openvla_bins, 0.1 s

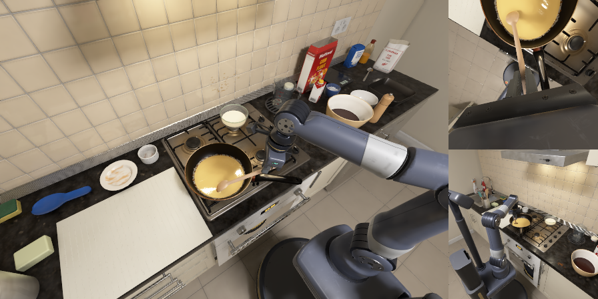R 134 59 653, -12 61 79, 19 -76 62, 12. Base. Camera 792, -1 -63 -78

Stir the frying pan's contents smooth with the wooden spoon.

117 126 129 128 128 128 0 128 128 128
